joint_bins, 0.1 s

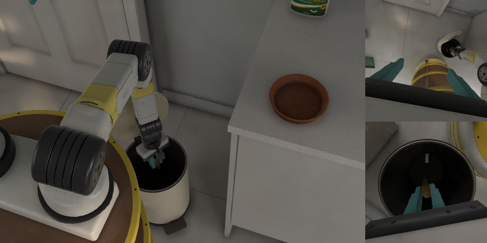R joints -6 104 -10 79 -35 -2 -17, 480 -105 360, 0 0 -100, -86 51 0, 21. L joints -11 2 -13 113 -10 65 2, 468 212 1105, 0 0 -100, 0 -100 0, 110. Camera -260 -567 1936, 50 23 -84, 35 -94 -5

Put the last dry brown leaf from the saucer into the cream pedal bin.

128 129 128 127 128 128 128 84 128 128 128 128 128 128 128 255
